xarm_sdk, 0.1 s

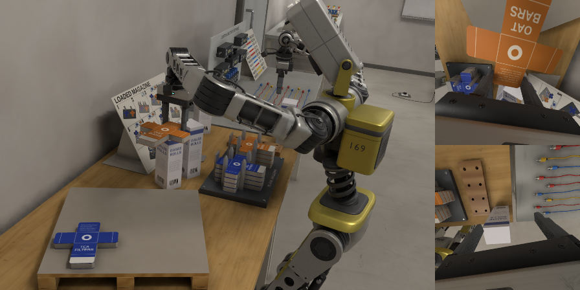R 410 -429 243, 0 0 -100, 40 -92 0, 110. L 456 268 258, 0 1 -100, 100 9 0, 56. Base. Camera -298 1323 771, 45 -80 -40, -85 -52 9
right.set_servo_cartesian([409.8, -429.1, 243.3, 180.0, 0.0, 23.7])
right.set_gripper_position(847)
left.set_servo_cartesian([456.2, 267.9, 257.8, -180.0, -0.6, 95.1])
left.set_gripper_position(429)
base.move(0.0, 0.0, 0.0)

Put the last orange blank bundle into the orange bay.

right.set_servo_cartesian([409.7, -429.1, 243.2, 180.0, 0.0, 23.7])
left.set_servo_cartesian([452.6, 234.4, 266.2, -179.9, -0.5, 105.1])
left.set_gripper_position(321)
